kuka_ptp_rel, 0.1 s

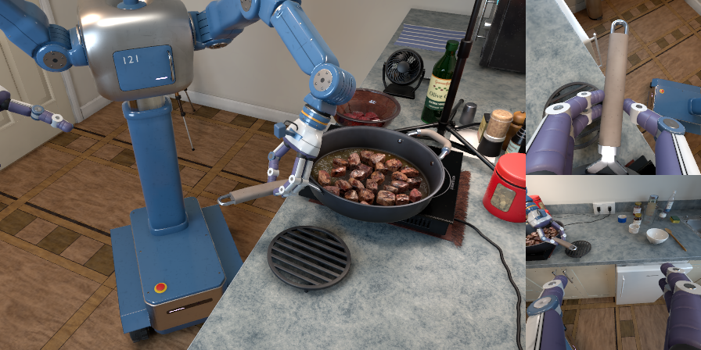R joints 165 30 98 37 -35 2, 649 -243 1228, 63 58 -52, 69 -72 3, 126, tips 0 -75 146, 12 74 147, -12 74 147. L joints 126 10 56 28 -69 -9, 700 191 1058, 11 -52 -85, -98 -18 -2, 22, tips 0 20 144, 12 -19 146, -12 -19 147. Torso joints 729. Camera 1363 -79 1634, -75 27 -61, 34 94 0

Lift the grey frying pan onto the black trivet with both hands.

R: PTP_REL {A1 -0.28, A2 -0.77, A3 -0.15, A4 0.59, A5 -0.13, A6 -0.60}
R: GRIP(110.2)
R: SET_thumb({thumb_x 0.0, thumb_y 6.0, thumb_z 0.0})
R: SET_index({index_x 0.0, index_y -6.0, index_z 0.0})
R: SET_middle({middle_x 0.0, middle_y -6.0, middle_z 0.0})
L: PTP_REL {A1 0.00, A2 0.04, A3 -0.26, A4 -0.05, A5 -0.21, A6 0.08}
L: GRIP(7.7)
L: SET_thumb({thumb_x 0.0, thumb_y 15.1, thumb_z 8.1})
L: SET_index({index_x 0.0, index_y -12.4, index_z 5.8})
L: SET_middle({middle_x 0.0, middle_y -13.3, middle_z 6.0})
